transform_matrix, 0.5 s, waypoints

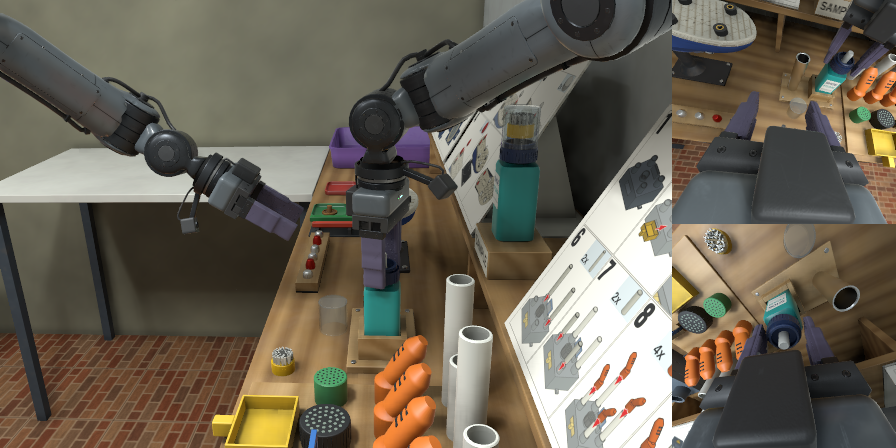R 234 -61 136, 1 0 -100, 98 20 0, 54. L 262 123 166, 44 -73 -53, -86 -51 0, 68. Base. Camera -409 -442 477, 77 54 -34, 57 -82 -3
right matrix: -0.200 0.980 0.006 0.234 0.980 0.200 -0.004 -0.061 -0.005 0.005 -1.000 0.136; gripper: 0.054
left matrix: 0.269 -0.859 0.436 0.262 -0.456 -0.512 -0.727 0.123 0.848 -0.003 -0.530 0.166; gripper: 0.068
base: 0.000 0.000 0.000

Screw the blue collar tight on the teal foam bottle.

right matrix: -0.980 0.201 -0.001 0.233 0.201 0.980 -0.007 -0.060 -0.001 -0.007 -1.000 0.136
left matrix: 0.269 -0.859 0.436 0.262 -0.457 -0.512 -0.728 0.124 0.848 -0.003 -0.530 0.166
